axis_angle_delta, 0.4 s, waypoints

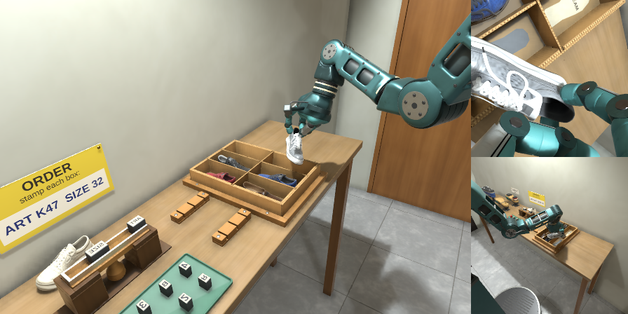R 468 -281 952, 45 -27 -85, 18 -90 39, 29, tips 0 30 106, 17 10 153, -17 10 153. Base. Camera 311 547 1356, 34 -80 -49, -93 -36 -6

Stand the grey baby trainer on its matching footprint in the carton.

position: 3.5 1.9 -0.2; rotation: -0.44 0.10 0.89 35.8; gripper: 1.4; thumb: 0.0 0.0 0.0; index: -0.9 -0.5 -0.4; middle: 1.0 -0.5 -0.5
base: 0.0 0.0 0.0
